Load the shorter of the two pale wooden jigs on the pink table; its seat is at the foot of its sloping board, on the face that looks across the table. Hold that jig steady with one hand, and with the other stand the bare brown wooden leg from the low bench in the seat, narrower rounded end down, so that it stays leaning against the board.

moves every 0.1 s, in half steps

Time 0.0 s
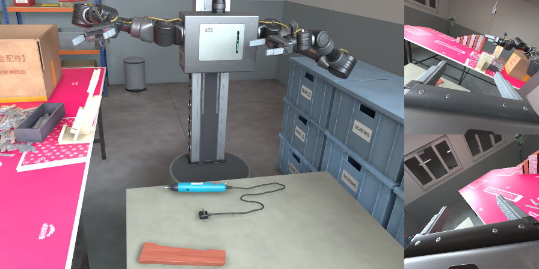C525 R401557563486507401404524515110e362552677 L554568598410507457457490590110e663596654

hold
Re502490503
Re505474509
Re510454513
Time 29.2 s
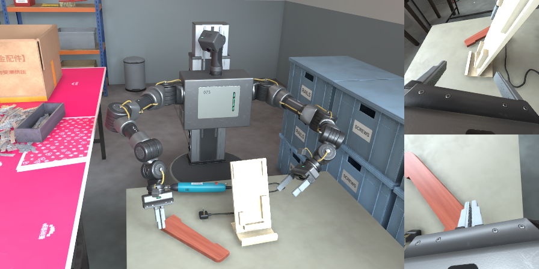C525 R466720510516588456406500465004e416639584 L582689529427552456476541588110e641655622

Re503482498 Le497480502
Re503484498 Le497480502
Re504484500 Le496482500
Re504484500 Le494480501
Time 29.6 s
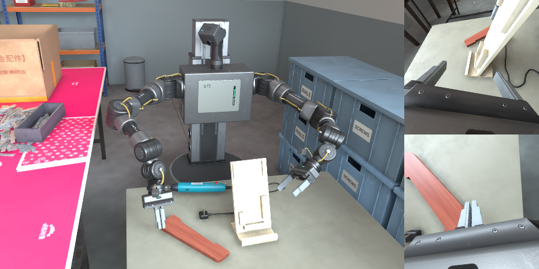C525 R466720510516588456406500465004e417635584 L582689529427552456476541588110e640651622

Re506482499 Le494478501
Re506482499 Le494476501
Re509482499 Le491478501
Re509482499 Le491476501
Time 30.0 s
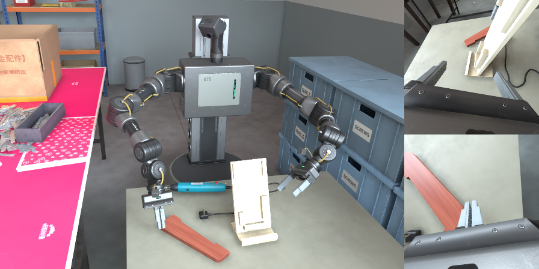C525 R466720510516588456406500465004e418632584 L582689529427552456476541588110e639646622

Re509482499 Le490476499
Re509484499 Le490478499
Re509484499 Le490478499
Re510484501 Le490476499
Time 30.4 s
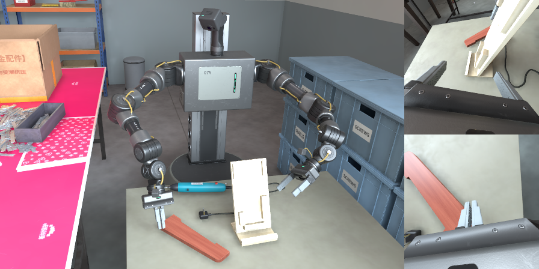C525 R466720510516588456406500465004e420629583 L582689529427552456476541588110e637642622

Re512484500 Le487476498
Re513484502 Le485474498
R500498500e514482501 Le483472496
Re514482501 Le483472496
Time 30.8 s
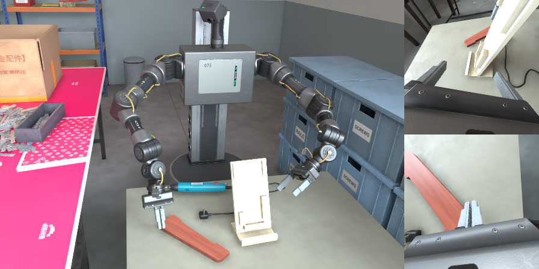C525 R466720510516588456406500465004e423626583 L582689529427552456476541588110e634637622

Re514484501 Le485476498
Re511488503 L500498500e486480497
Re508490502 Le489482497
Re508492502 Le489486497
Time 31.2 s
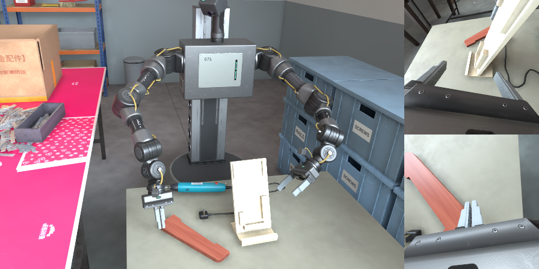C525 R466719510516588456406500465004e425623584 L582689529427552456476541588110e631633621

R500498500e507494500 Le492488498
Re506494501 L500498500
hold
hold
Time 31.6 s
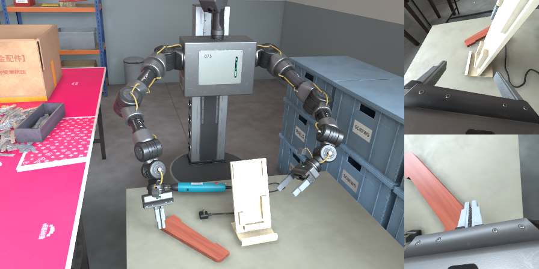C525 R466719510516588456406500465004e426622584 L582689529427552456476541588110e630631621

hold
hold
R498496513495492496540
R497494525490484492540
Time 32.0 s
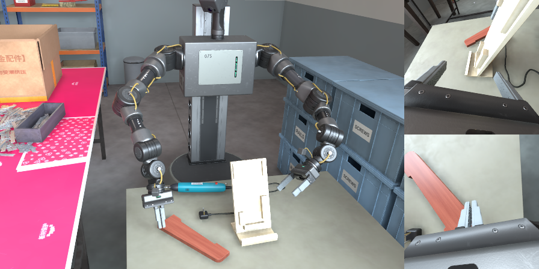C525 R466719511518588455407500464004e425622584 L582689529427552456476541588110e630631621

R495492541484476489540
R496490547481470488540
R497490551480468487540
R497488551479468485540
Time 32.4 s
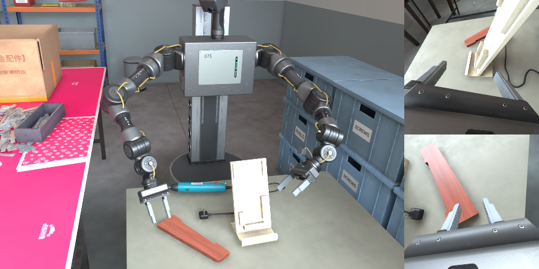C525 R465717520534580450416502446058e411622591 L582689529427552456476541588110e630631621

R497490551481470484540
R495488550482470485540
R497490544483474487530
R497490537484478489500
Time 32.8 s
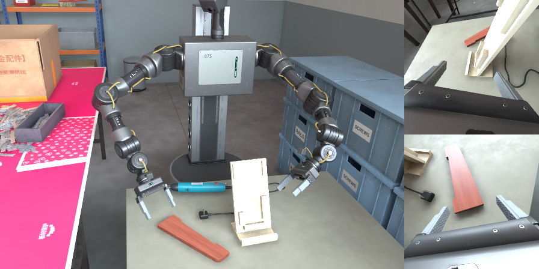C525 R465716528548571449426501432109e400623598 L582689529427552456476541588110e630631621

R498494532486482490500
R498494527490484492500
hold
hold
